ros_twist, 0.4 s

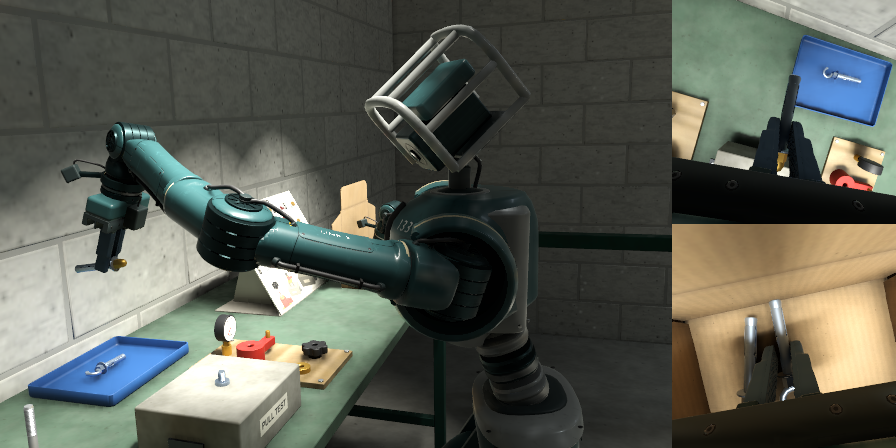R 253 -728 22, 31 -23 -92, -27 -95 14, 16. L 613 148 274, 34 -6 -94, -11 -99 2, 11. Base. Camera 77 1103 509, 15 -97 -18, -99 -15 -4

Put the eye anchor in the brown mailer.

right_twist: {linear: {x: 0.000, y: 0.000, z: 0.006}, angular: {x: 0.00, y: 0.00, z: 0.00}}
right_gripper: {position: 0.027}
left_twist: {linear: {x: 0.000, y: 0.000, z: 0.000}, angular: {x: 0.00, y: 0.00, z: 0.00}}
left_gripper: {position: 0.000}
cmd_vel: {linear: {x: 0.000, y: 0.000}, angular: {z: 0.000}}
